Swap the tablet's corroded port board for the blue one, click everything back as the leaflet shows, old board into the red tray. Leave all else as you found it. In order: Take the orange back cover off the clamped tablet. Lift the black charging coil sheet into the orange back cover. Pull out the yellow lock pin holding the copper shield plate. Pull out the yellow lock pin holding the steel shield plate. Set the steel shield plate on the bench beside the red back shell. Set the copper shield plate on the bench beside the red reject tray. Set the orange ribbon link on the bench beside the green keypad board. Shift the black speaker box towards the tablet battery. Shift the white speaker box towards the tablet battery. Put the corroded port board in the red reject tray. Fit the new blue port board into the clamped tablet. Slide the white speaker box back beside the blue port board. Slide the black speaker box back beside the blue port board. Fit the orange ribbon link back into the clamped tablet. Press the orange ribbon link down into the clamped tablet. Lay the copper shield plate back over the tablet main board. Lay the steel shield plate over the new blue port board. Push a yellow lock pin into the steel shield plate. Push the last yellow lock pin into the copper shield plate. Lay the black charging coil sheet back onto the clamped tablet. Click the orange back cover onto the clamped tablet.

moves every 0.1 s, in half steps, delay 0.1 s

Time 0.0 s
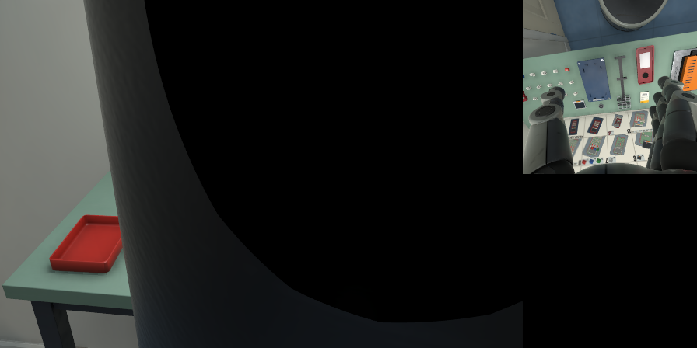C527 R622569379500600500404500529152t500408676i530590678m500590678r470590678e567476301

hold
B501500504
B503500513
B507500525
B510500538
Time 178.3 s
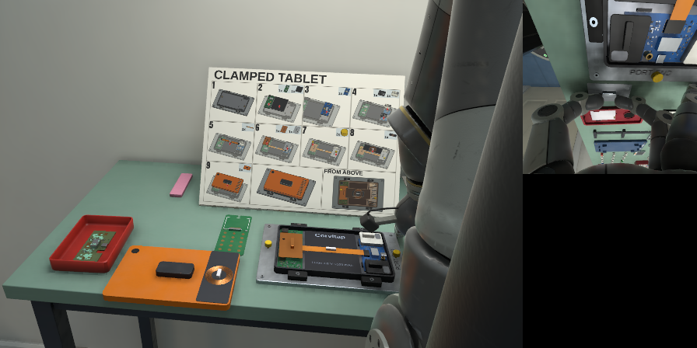C527 R574617383525597501511496599016t500478658i530625657m500517660r470622659e541474321

Ri500491508m500490494r500493506
Rt500508497i500492507m500489495r500493505
R500498500i500492507r500493505
R500488500i500490508r500493505
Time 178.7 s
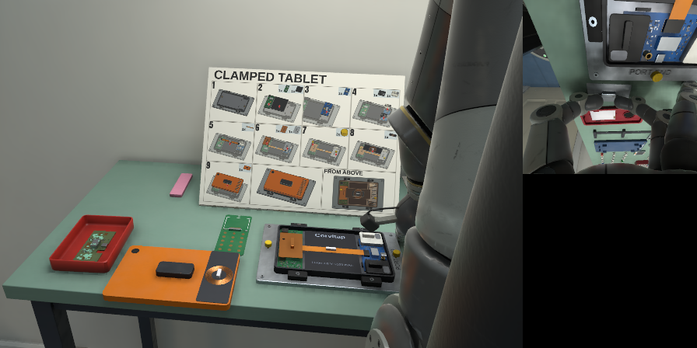C527 R575617383525597502511495599016t500478658i530619662m500517660r470613666e541474321

R499472498t500508496m500488494r500493505
R496452502
R491442509i500497502r500497501
R463454530r500501499
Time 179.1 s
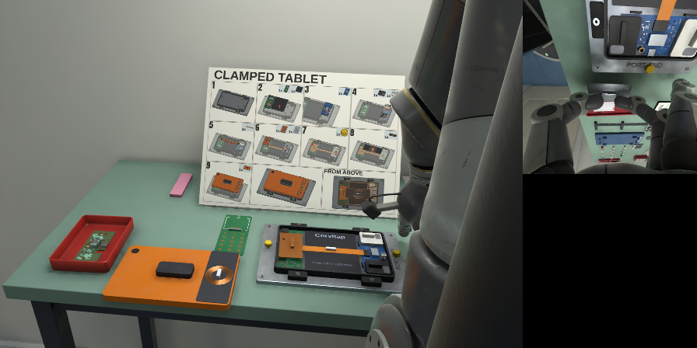C527 R574609383525597502511495599016t500478658i530610669m500517660r470606671e541473315

R435474549500498500500i500498501r500501499
R422490561i500498501r500496502
R426500560
R446516542i500496502
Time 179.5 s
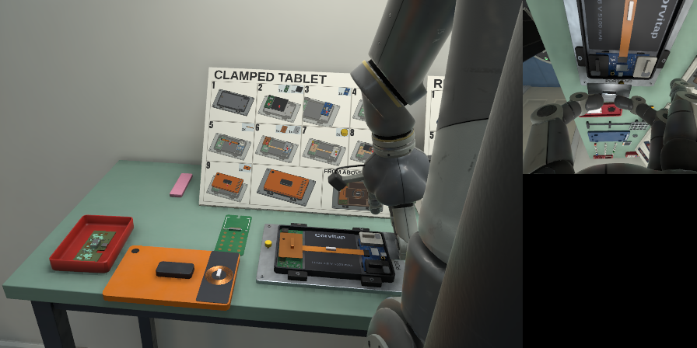C527 R560604394525597502510495599016t500478658i530607671m500517660r470604672e540473316

R469528523501498502500i500496502r500496502
R489520509i500496502r500496502
Ri500496502r500496502
Ri500496502r500497501
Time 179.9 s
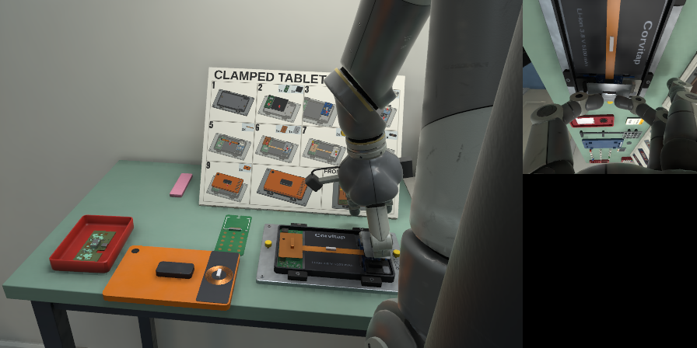C527 R554608399525597502509496599016t500478658i530602673m500517660r470599675e537475324

hold
Ri500496502r500497501
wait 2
R500508500
R502516499500498500500
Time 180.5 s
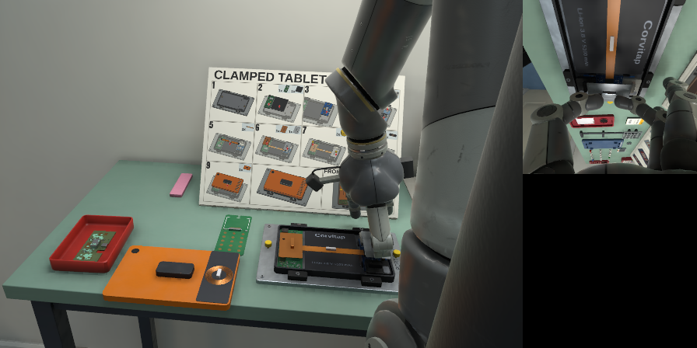C527 R554608399524597502509495599016t500478658i530597676m500517660r470595676e537475324

R503518501
R502516499500498500500
R500514500
R500514500
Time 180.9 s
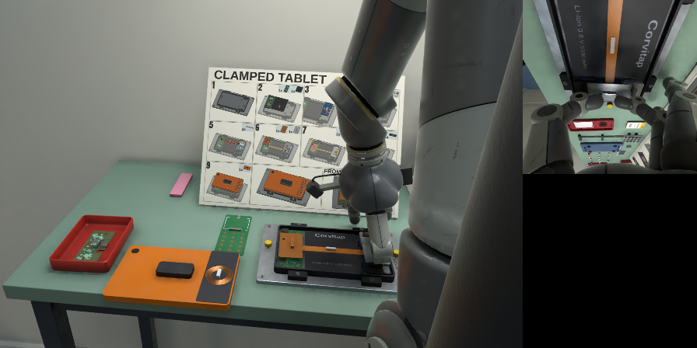C527 R555612399524597503508495600016t500478658i530597676m500517660r470595676e537475327

R500520500
R502524499
hold
hold
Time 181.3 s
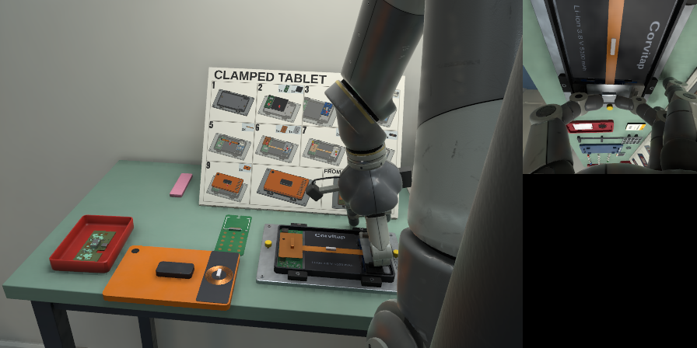C527 R554613399524597503508495600017t500478657i530597676m500518659r470595676e537475328

R502508499
R502498499
R500496500
hold
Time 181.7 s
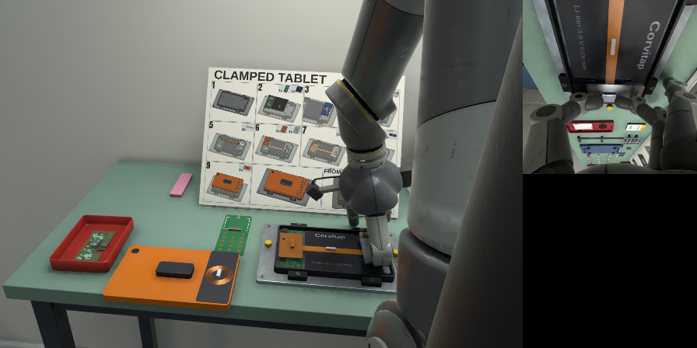C527 R554612399524597502508496600016t500478657i530597676m500517660r470595676e537476327

R502498499
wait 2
Rt500504498m500493497
Rt500499500m500499500
Rt500498500m500502500
Rt500497500m500503500
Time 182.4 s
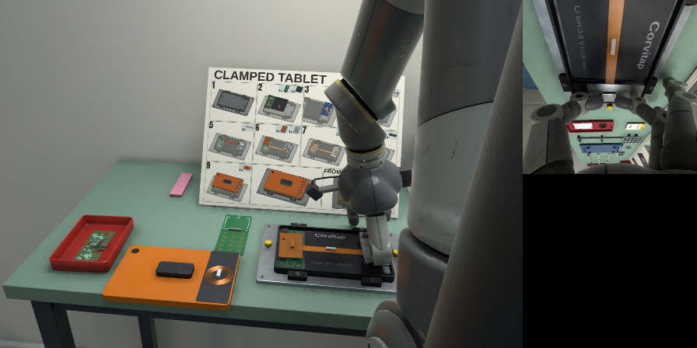C527 R554612399524597503508495600016t500478658i530597676m500517661r470595676e537475327

Rm500504500
Rt500499500i500513492r500514492
Ri500520488r500520489
R498500501i500522486r500522486
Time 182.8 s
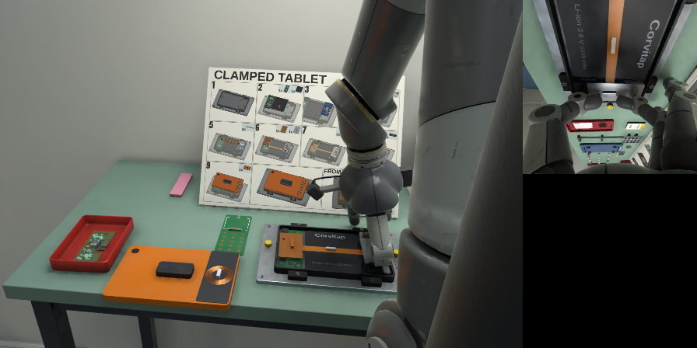C527 R555612399524597503508495600022t500476658i530599675m500521661r470597675e537475327

Ri500515489m500500499r500516488
Ri500508493r500510492
R500494500i500505496r500507495
R500484500r500504497
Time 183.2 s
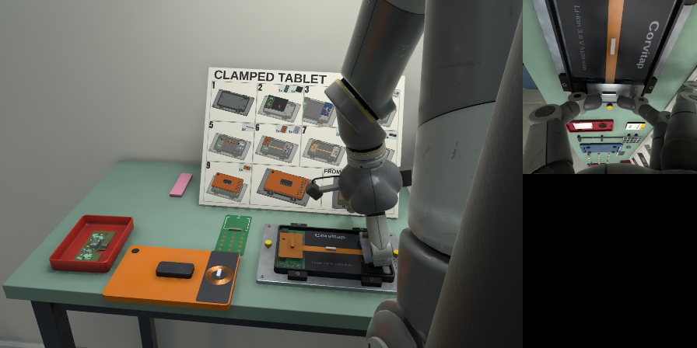C527 R554612399524597503508495600022t500476658i530619662m500521660r470620660e537475327

R500482500
hold
Ri500501499r500502498
R502502499
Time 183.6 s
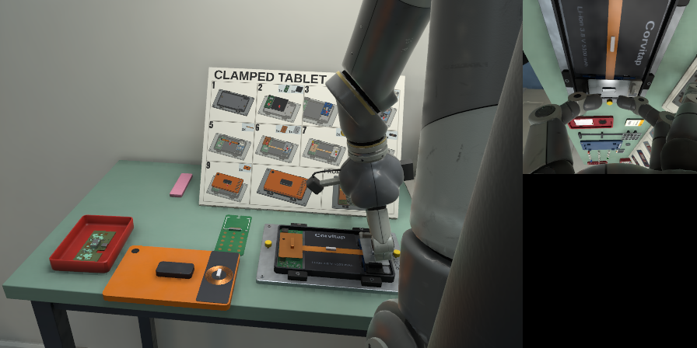C527 R554609399524597503508495600022t500476658i530624658m500521660r470623659e537475325

hold
R506492499499500503500t500501500m500499500r500502498
R513480501499500507500t500503499i500498502m500495498r500501499
R527480501499502518500t500501500i500500499m500499500r500502498
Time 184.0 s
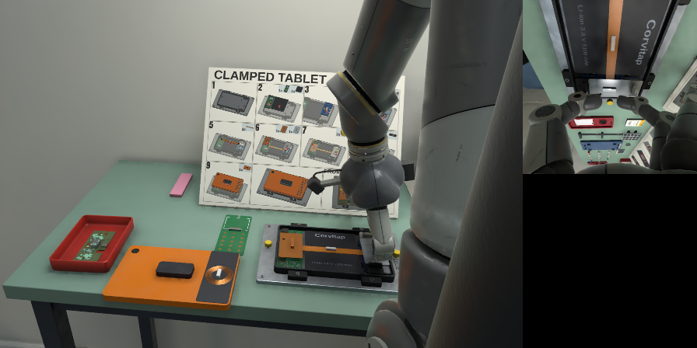C527 R555609399524597502508496600022t500476658i530624657m500521660r470622659e538475324

R538490501499502531500t500503499i500498502m500495498r500501499
R538504502498502534500t500502500i500501499m500500501r500503497
R530514504499500522500i500502498m500497499r500503498
R516516502500500511500t500502501i500503497m500501502r500504496
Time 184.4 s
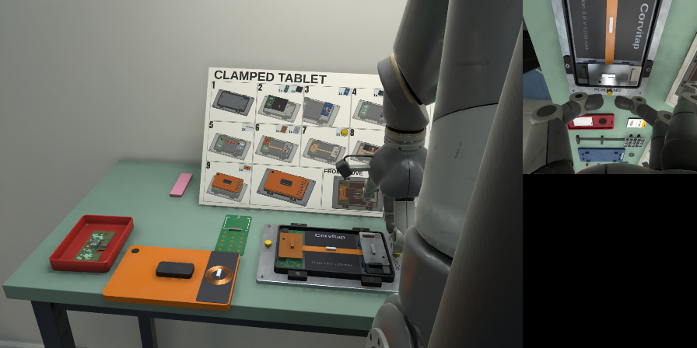C527 R562607399505600501509498600016t500478657i530622660m500517659r470621660e542475324

R506510499t500502499i500502498m500497499r500502498
R502502499t500501500i500504496m500501501r500502498
hold
hold
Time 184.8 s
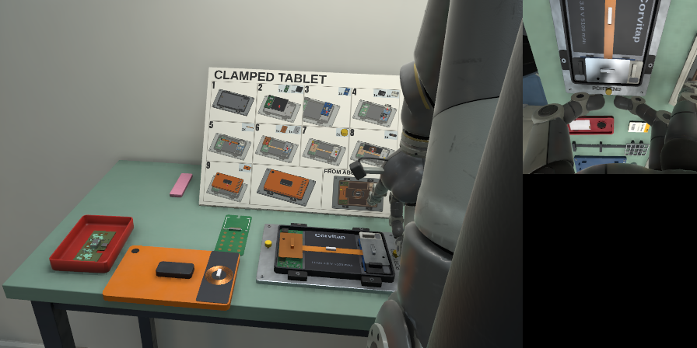C527 R564609399500600501509499600013t500480657i530621660m500516659r470624658e543475326

Ri500505496
hold
Ri500503497
hold
hold
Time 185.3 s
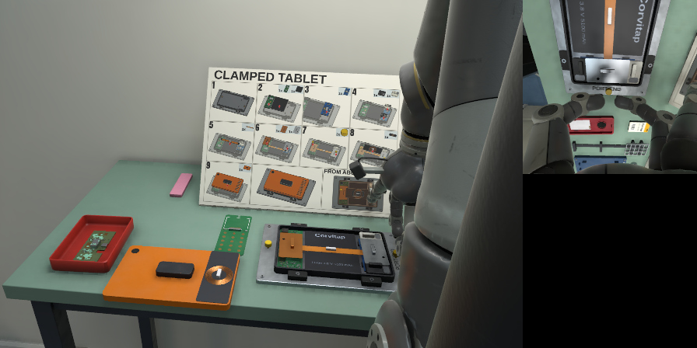C527 R564609399500600502509498600014t500480657i530625656m500517660r470624657e543475326

R499514498
R499526498
R500526500
R502520499
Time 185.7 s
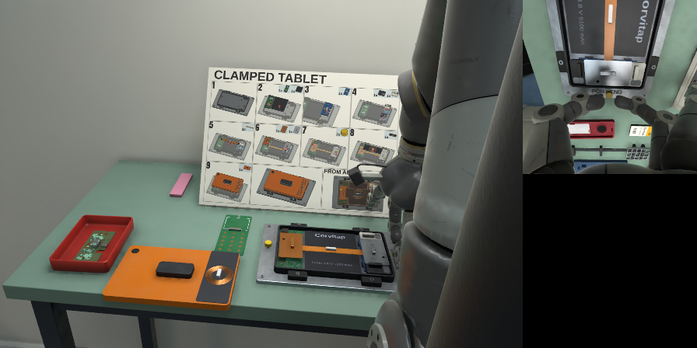C527 R563612399500600501509499600014t500480657i530625656m500518660r470624657e543476328

hold
R500502500
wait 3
Rt500505500m500495500
R498500501
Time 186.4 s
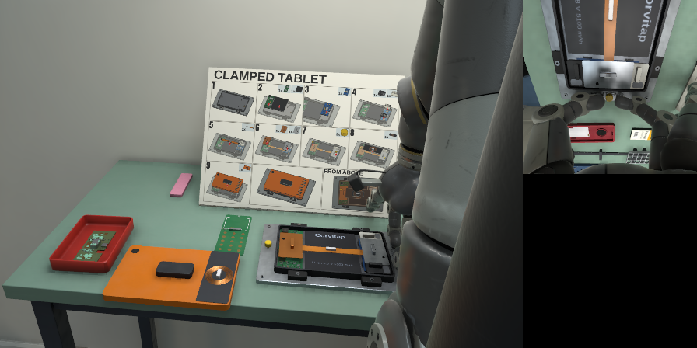C527 R564614399500600502509498600014t500480657i530625656m500518660r470624657e543476330

Rm500495500
Rt500504500m500495500
Rt500503500m500495500
Rt500500499i500499501m500498498r500499501
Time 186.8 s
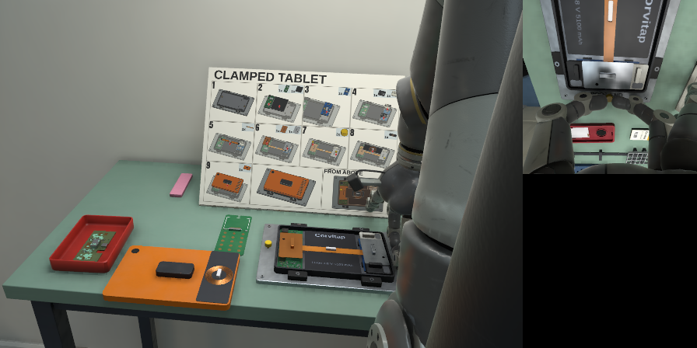C527 R563614399500600502509498600006t500484658i530625656m500513660r470624657e543476330

R500502500t500502498i500494505m500495497r500495505
Rt500503497i500493506m500493495r500493506
Ri500493506r500493506
Rt500505497i500492506m500492496r500492506
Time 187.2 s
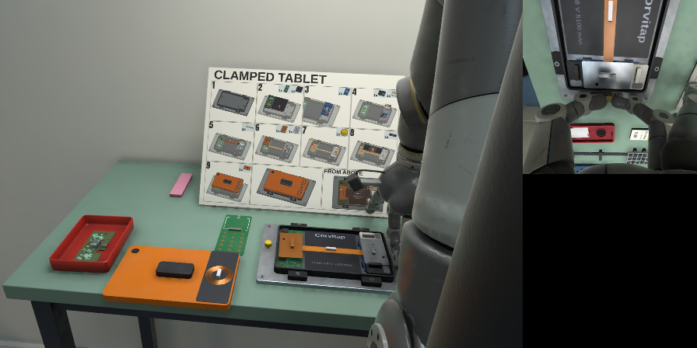C527 R563614399500600502509498600005t500484658i530621660m500512660r470621660e543476330

R500494500i500492506r500492506
R500482500i500492506r500492506
R497470497i500492505r500492505
R488460492i500492505r500492505
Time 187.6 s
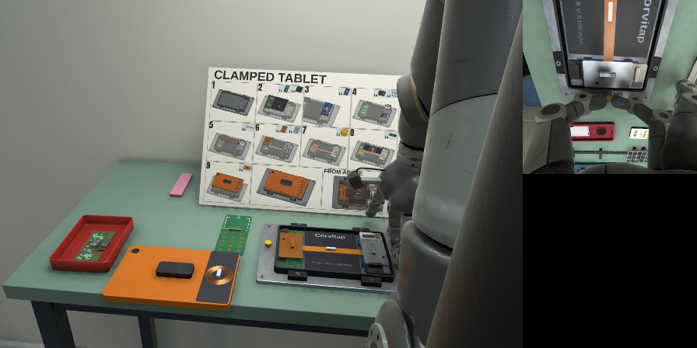C527 R563613399500600502509498600005t500483658i530612667m500512660r470612667e543476329

R476468485498500501500i500492505
R463490477496500502500i500492505r500494503
R467510480496500500500
R485520491r500495502
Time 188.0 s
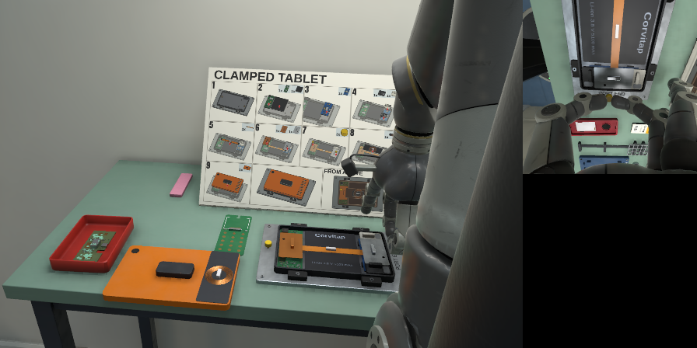C527 R558607396500600501509499600005t500483658i530603673m500512660r470604672e542474322

R497518499498500501500i500499500r500495502
hold
Ri500499500m500493497r500496502
Ri500498501
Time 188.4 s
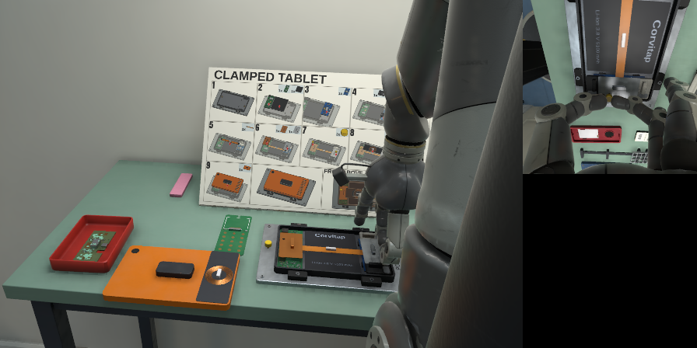C527 R556610395500600499509501600005t500483658i530599675m500512660r470597675e541474324

Ri500497501
hold
hold
Ri500499500
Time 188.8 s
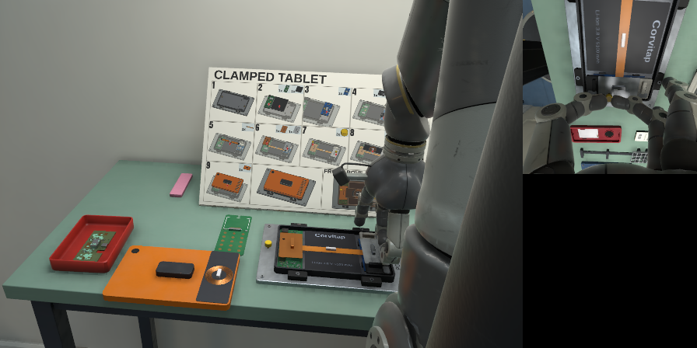C527 R556610395500600499509501600005t500484658i530596676m500512660r470595676e542474324

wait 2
R500506500t500507496m500490494
R502510499
R502514499t500508496m500489494
R499516498
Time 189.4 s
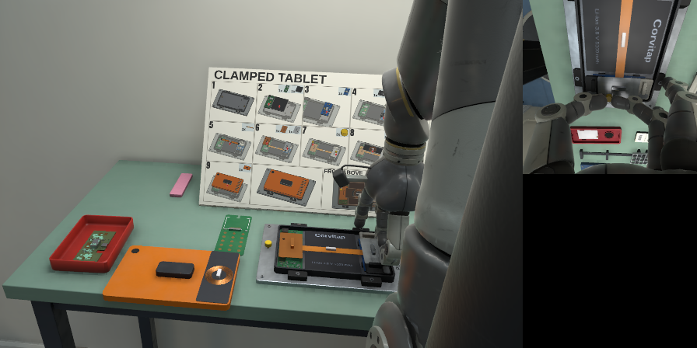C527 R556611395500600500509500600005t500484658i530595676m500512660r470595676e542475324

R499520498
R499524498
hold
hold
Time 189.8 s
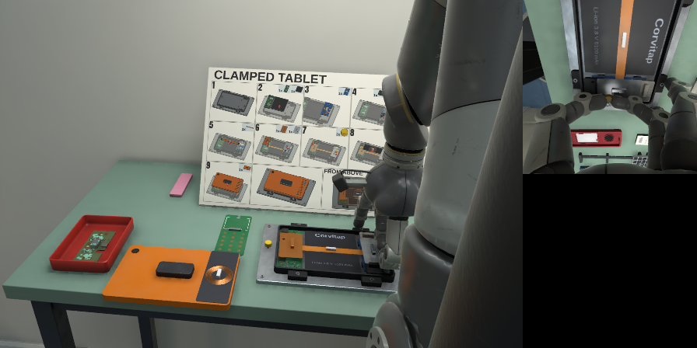C527 R556613395500600501509499600005t500483657i530600674m500512659r470595676e542475325

R501508497
R502500499
hold
hold
hold
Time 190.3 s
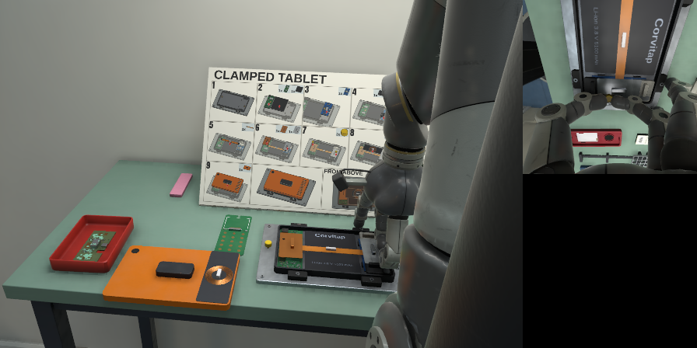C527 R556612395500600500510500600005t500483658i530599674m500512660r470595676e542475325

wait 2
Rt500504498i500497501m500494497
Rt500499500i500500501m500499500
R501500497t500498500i500500501m500502500
Rt500497500i500499500m500503500
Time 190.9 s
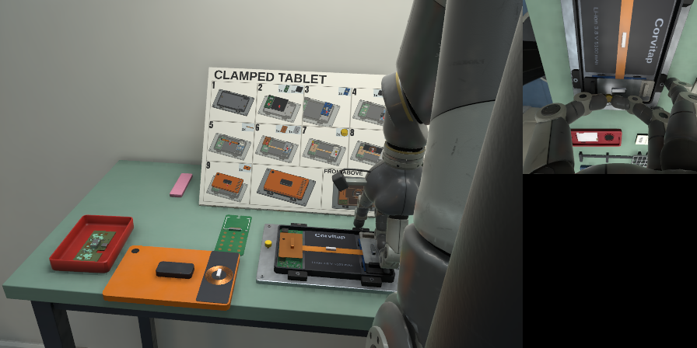C527 R556612395500600500509500600005t500483658i530601673m500512660r470595676e542475325

Rt500495500i500501499m500505500
R500502500t500497500
Ri500498501
R498500501t500499500
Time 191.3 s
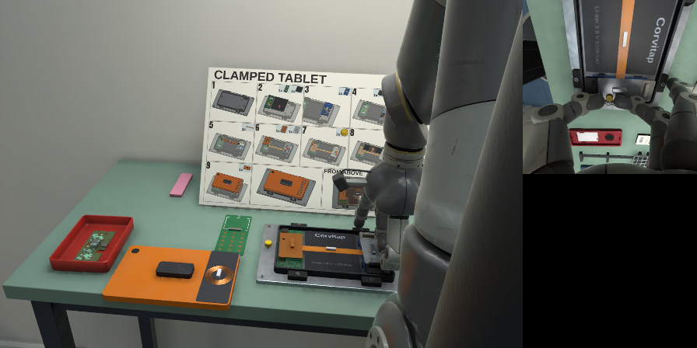C527 R556612395500600499509501600014t500480658i530602672m500516660r470595676e542475325

hold
Ri500497501
hold
Ri500497501
R500492500
R500480500i500497502
R491474500
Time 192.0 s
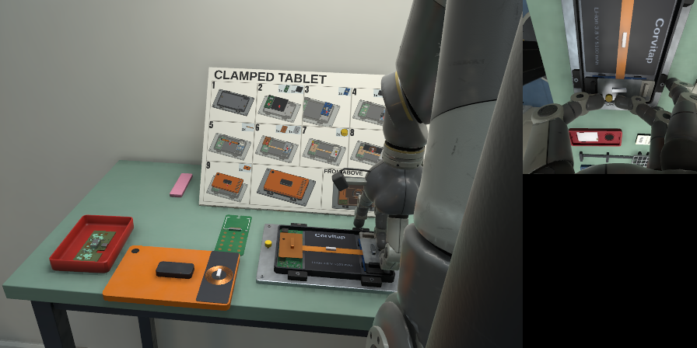C527 R556612395500600499509501600015t500479658i530600673m500517660r470595676e542475325

R474472505i500512494m500501500r500514493
R450478510t500501500i500519489r500519489
R423490515500500500500i500519488r500519489
R407500518502500499500i500514490r500515489
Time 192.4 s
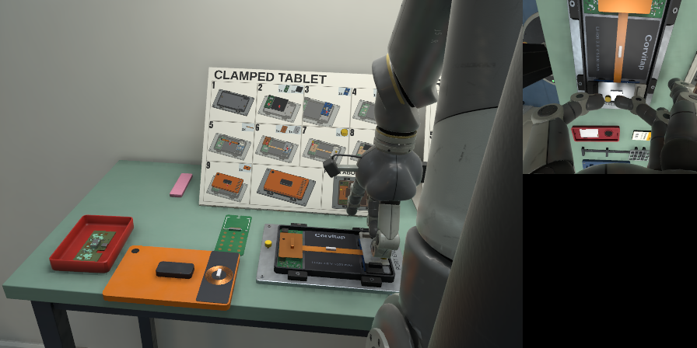C527 R550606396500600500509500600015t500479658i530608669m500518660r470605671e540474321

R402502520i500509493r500512491
R403500520i500506495r500506495
R403500520501500502500
R404500517i500502498r500504496
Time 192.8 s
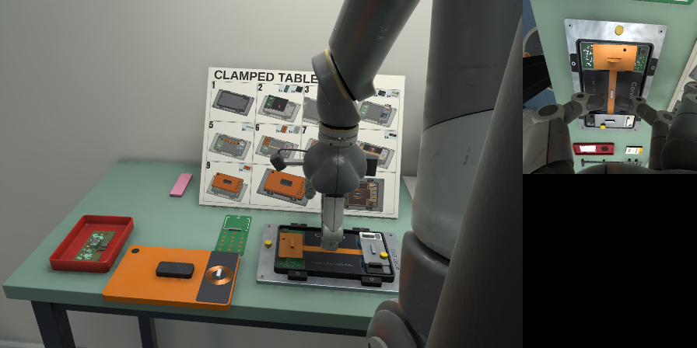C527 R529606400501600500509500600015t500480658i530623659m500518660r470620661e536475324

R407500518503500501500r500503497
R423504515
R451516509r500505496
R476518506
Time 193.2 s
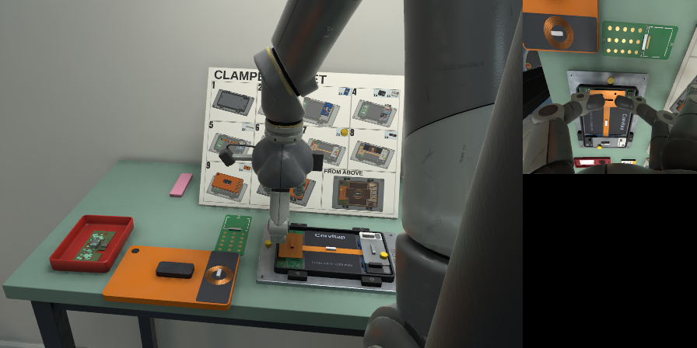C527 R510607404501600501510499600015t500480658i530624657m500518660r470621660e532476329

Rr500503497
hold
hold
hold
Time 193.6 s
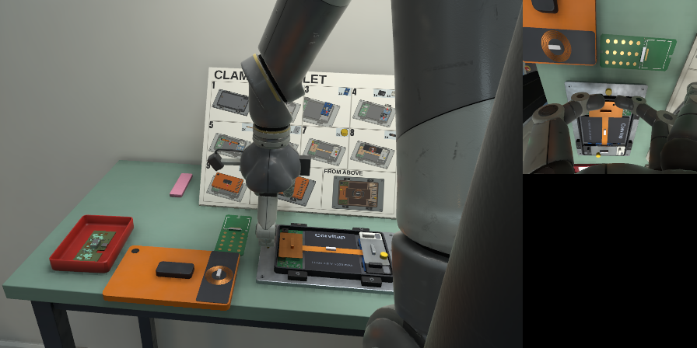C527 R507609405501600501509499600015t500480658i530624657m500518660r470625657e530477331

R500500500
hold
hold
R502514499
R502526499
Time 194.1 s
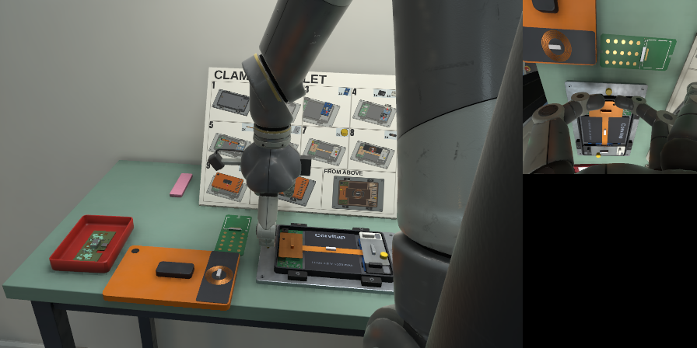C527 R507609405500600502509498600015t500480658i530624657m500518660r470625657e530477331

R500526500
R499520498
R499510498
hold
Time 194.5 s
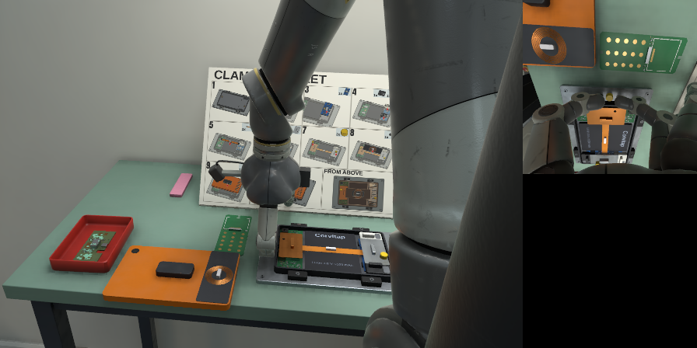C527 R507614404500600501509499600015t500480658i530624657m500518660r470625657e529478334

R501500502
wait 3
Rt500505500m500495500
hold
Rm500495500
Rt500504500m500495500
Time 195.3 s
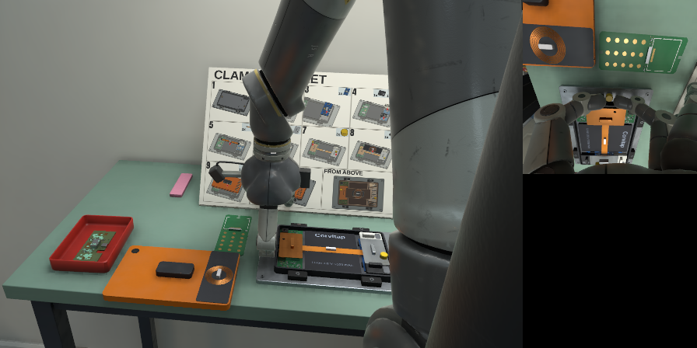C527 R507615405500600501509499600009t500483658i530624657m500515660r470625657e529478335

Rt500499500m500499500
Rt500500499i500499501m500497498r500498502
R501500502t500502498i500494505m500495497r500493506
Ri500493506
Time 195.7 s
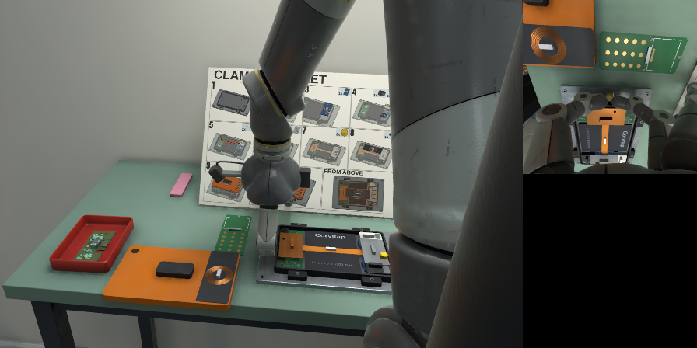C527 R507614405500600501509498600006t500483658i530624657m500513661r470625657e529478335

Rt500503498i500492506m500495498r500492506
Rt500504498i500492506r500492506
R500494500i500492506m500494497r500492506
R499482498t500505497i500492505m500493496r500492505
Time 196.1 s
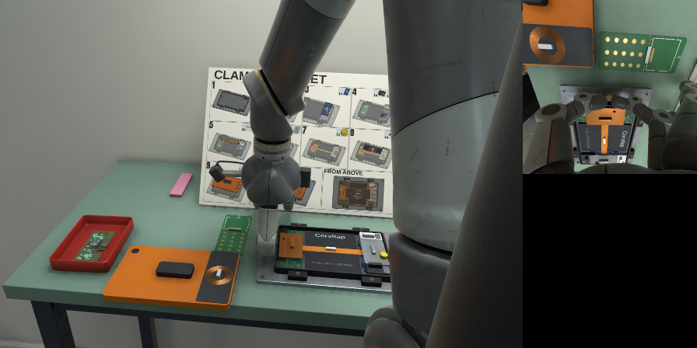C527 R507614405500600501509499600005t500484658i530616664m500512660r470616664e529478335

R504470500i500492505m500492496r500492505
R510460502i500492505r500492505
R522468505498500501500i500492505r500492505
R535492510496500502500i500492505r500492505
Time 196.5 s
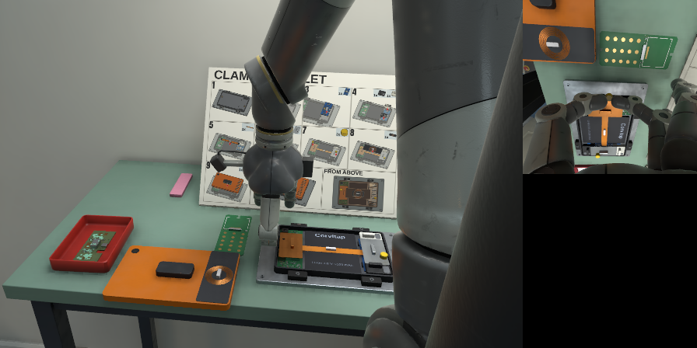C527 R508608405500600502509498600005t500484658i530606670m500512660r470606671e531477331

R534512511i500493504r500494503
R517520508497500499500
R503514501
R498508501r500497501
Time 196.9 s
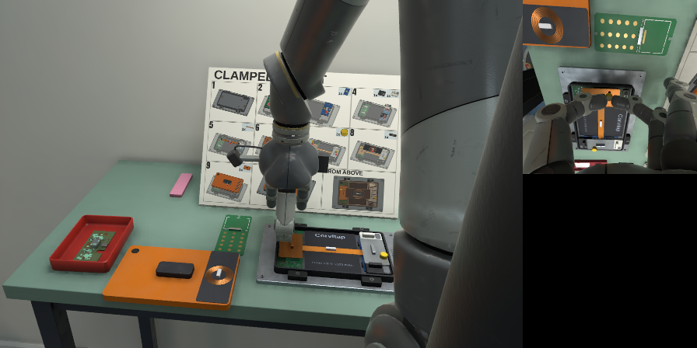C527 R514609407500600499509501600005t500484658i530598675m500512660r470598675e532477333

R500502500
hold
hold
hold
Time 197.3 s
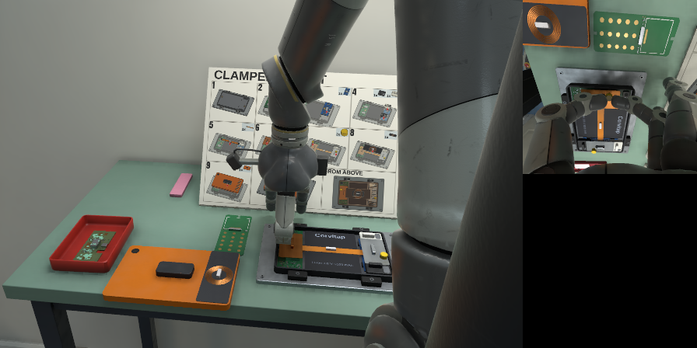C527 R514610407500600500509500600005t500484658i530597676m500512660r470595676e532478333

hold
hold
hold
R503500501
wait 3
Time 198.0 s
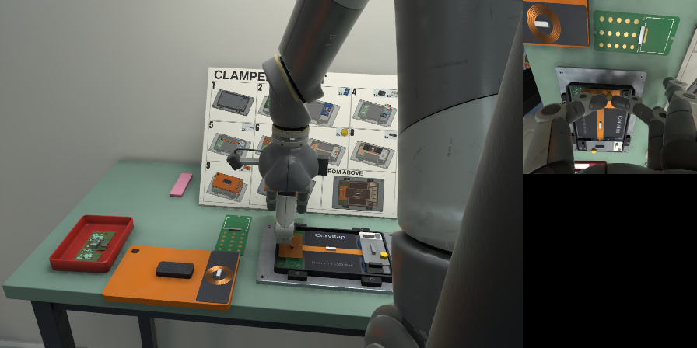C527 R514610407500600500509500600005t500484658i530597676m500512660r470595676e532478333

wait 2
R500504500t500507496i500499500m500490495
R500510500t500508496
R500514500i500499500e507502510
R500514500i500498500
R502518499
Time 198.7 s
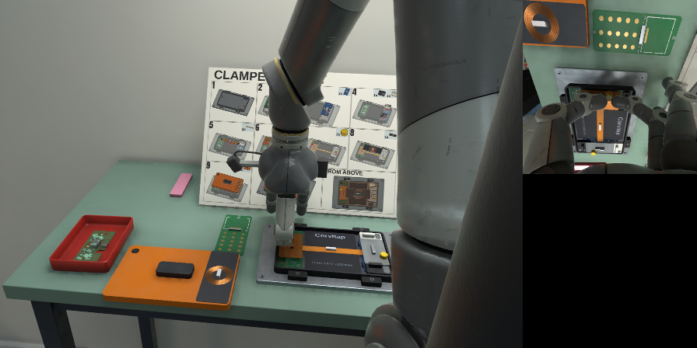C527 R514611407500600500509500600005t500484658i530596676m500512660r470595676e532478335

R499522498
hold
R500512500t500507497m500488495
R500506500
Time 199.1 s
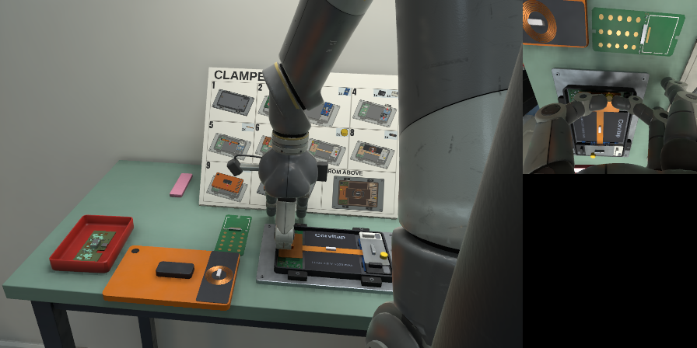C527 R514613407500600500509500600006t500484657i530594676m500513659r470595676e532478336

R500500500
R500498500
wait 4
Rt500504498m500494497
Rt500500499m500499500
Rt500498500m500501500
